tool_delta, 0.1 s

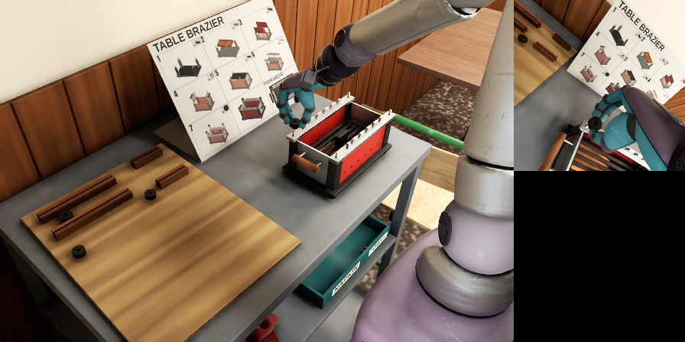R 83 584 849, 0 100 0, -74 0 68, 18, tips 15 29 124, 24 63 125, 6 62 125, -10 43 56, -22 42 51. Base. Camera 738, 0 65 76, 100 0 0

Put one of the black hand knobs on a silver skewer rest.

R501501504502501500485t501513497i499493498m500493497r500500500l501499500
